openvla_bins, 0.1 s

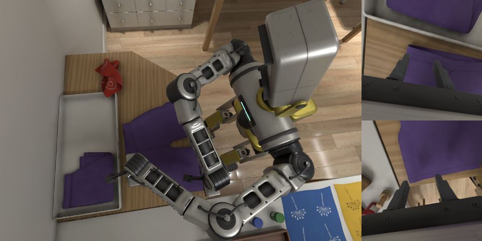R 95 243 793, -8 32 94, -18 -94 30, 55. L -196 210 785, -30 34 89, -18 -94 30, 50. Base. Camera 1688, 8 -32 -94

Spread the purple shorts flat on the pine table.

129 131 132 128 128 128 128 128 130 130 129 134 126 128 128 128 128
